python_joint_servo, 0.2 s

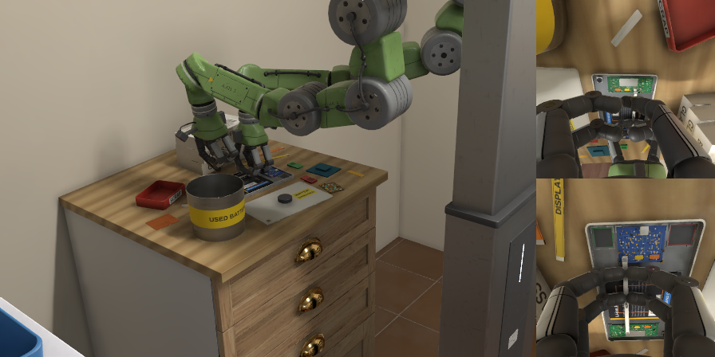R joints -32 18 43 31 37 -111 -104, 525 90 905, 0 3 -100, -99 14 0, 0, tips 19 -8 130, 18 8 130, -18 8 130, -18 -7 131. L joints 6 -8 71 42 58 -135 -142, 521 215 971, -2 -13 -99, 99 -14 0, 0, tips 0 0 147, 18 -11 108, -18 -11 108, -18 11 108. Torso joints 806. Base. Camera -632 1231 1628, 63 -65 -41, -74 -67 -6
right.servo_j([-0.565, 0.319, 0.744, 0.546, 0.651, -1.937, -1.809])
right.gripper.move(0.000)
right.move_thumb(0.019, -0.008, 0.130)
right.move_index(0.018, 0.008, 0.130)
right.move_middle(-0.018, 0.008, 0.130)
right.move_ring(-0.018, -0.007, 0.131)
left.servo_j([0.113, -0.145, 1.238, 0.731, 1.014, -2.354, -2.479])
left.gripper.move(0.000)
left.move_thumb(0.000, 0.000, 0.147)
left.move_index(0.018, -0.011, 0.108)
left.move_middle(-0.018, -0.011, 0.108)
left.move_ring(-0.018, 0.011, 0.108)
torso.move(0.806)
base.move(0.000, 0.000, 0.000)

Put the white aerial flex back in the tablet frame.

right.servo_j([-0.565, 0.324, 0.731, 0.545, 0.643, -1.924, -1.817])
right.move_thumb(0.019, -0.007, 0.129)
right.move_index(0.018, 0.005, 0.128)
right.move_middle(-0.018, 0.004, 0.129)
right.move_ring(-0.018, -0.004, 0.129)
left.move_index(0.018, -0.012, 0.109)
left.move_middle(-0.018, -0.011, 0.109)
